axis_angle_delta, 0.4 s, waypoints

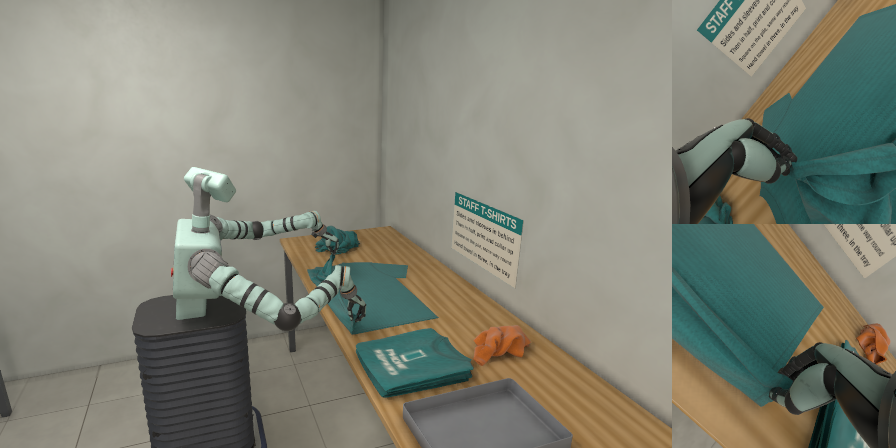R 586 -226 64, -24 0 -97, 97 2 -24, 1, tips 14 34 103, 18 47 105, 4 47 104. L 647 279 140, -1 0 -100, -100 7 1, 0, tips 12 -45 100, 19 -46 105, 4 -40 103. Base. Camera 84 -1703 960, 27 91 -31, 96 -29 -1

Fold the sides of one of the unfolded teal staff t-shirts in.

right position: 1.9 0.0 -0.9; rotation: 0.04 1.00 0.00 4.0; gripper: 0.0; thumb: 0.1 1.5 -0.6; index: -0.1 -1.0 -0.4; middle: -0.1 -0.4 -0.2
left position: 3.0 0.2 -2.5; rotation: 0.45 -0.42 0.79 0.9; thumb: 0.5 -2.1 -1.4; index: -0.3 2.2 -1.3; middle: 0.0 0.6 -0.3
base: 0.0 0.0 0.0
